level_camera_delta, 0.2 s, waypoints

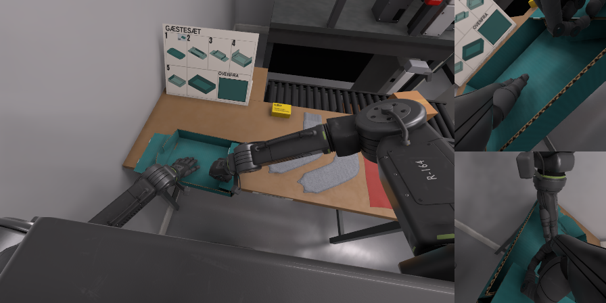R -19 624 258, 12 99 -5, -92 12 37, 0, tips 15 35 87, 15 48 92, 5 37 61, -8 34 55, -18 33 49. L -158 676 282, -3 100 -7, -29 -8 -95, 25, tips 47 -87 62, 22 -120 81, 4 -129 86, -15 -122 82, -34 -103 71. Base. Head 8 59. Camera 1475, 0 86 52, 100 0 0

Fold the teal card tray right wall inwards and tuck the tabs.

R500514500499500497500t500497503i500498499m500500500r500500500l500500499 L499506498495500501485t500500500i500500500m500515514r500501500 B500500500
